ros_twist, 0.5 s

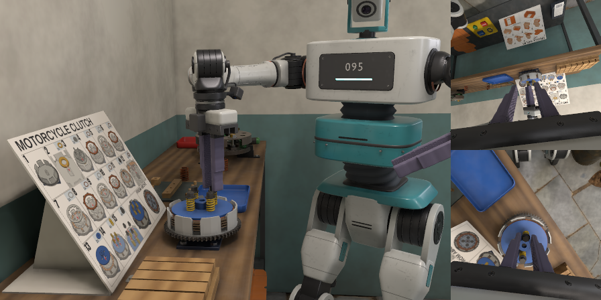R 558 -139 937, -1 0 -100, 21 98 0, 24. L 415 216 997, 33 -80 -50, 92 38 0, 40. Base. Camera 1229 463 1196, -75 -63 -20, -64 77 -2

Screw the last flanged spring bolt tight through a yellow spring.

right_twist: {linear: {x: 0.000, y: -0.001, z: 0.000}, angular: {x: 0.00, y: 0.00, z: 0.09}}
right_gripper: {position: 0.000}
left_twist: {linear: {x: 0.000, y: 0.000, z: 0.000}, angular: {x: 0.00, y: 0.00, z: 0.00}}
left_gripper: {position: 0.040}
cmd_vel: {linear: {x: 0.000, y: 0.000}, angular: {z: 0.000}}
